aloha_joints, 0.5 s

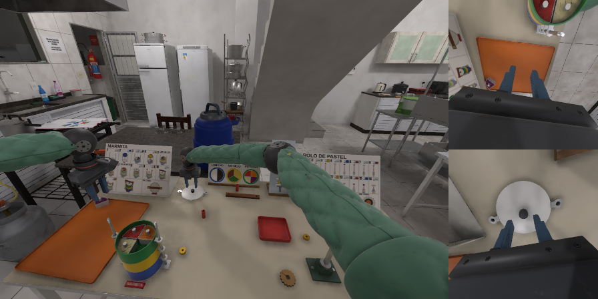R joints 85 13 -105 59 -86 73 64, 973 -5 61, 0 0 -100, -31 -95 0, 42. L joints 107 58 -109 113 95 -83 116, 721 321 281, 1 3 -100, -89 46 0, 32. Torso joints 702. Base. Camera 156 -16 710, 87 -20 -46, -22 -98 1
[1.875, 1.017, -1.899, 1.969, 1.655, -1.456, 2.017, 0.29, 1.489, 0.223, -1.839, 1.028, -1.496, 1.280, 1.121, 0.38, 0.702, 0.000, 0.000, 0.000]

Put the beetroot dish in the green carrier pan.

[1.791, 0.962, -1.905, 1.681, 1.602, -1.383, 1.381, 0.29, 1.491, 0.224, -1.839, 1.031, -1.495, 1.280, 1.123, 0.38, 0.701, 0.000, 0.000, 0.000]
